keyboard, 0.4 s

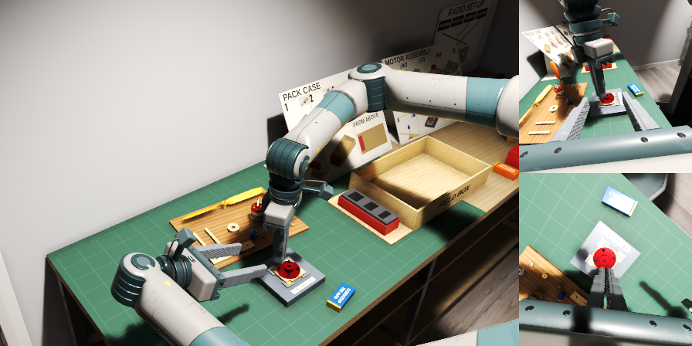R 81 764 809, 1 100 -1, -34 0 -94, 6. L 7 698 724, 71 37 60, 65 0 -76, 70. Base. Camera 835, 3 56 83, 100 -5 0

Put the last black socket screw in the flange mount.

R> f1 x1
